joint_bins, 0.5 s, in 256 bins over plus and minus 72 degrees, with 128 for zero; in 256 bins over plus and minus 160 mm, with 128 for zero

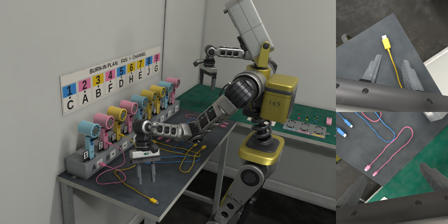R joints 96 73 -93 107 93 -92 -23, 405 -358 226, 0 0 -100, 83 -55 0, 110. L joints 36 -11 59 104 -60 -103 64, 292 480 76, -28 25 -93, 68 73 0, 42. Torso joints 460. Base. Camera -254 1376 808, 43 -82 -39, -87 -49 6

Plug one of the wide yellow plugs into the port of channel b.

128 128 128 128 128 128 128 255 130 132 139 126 126 126 148 97 128 128 128 128
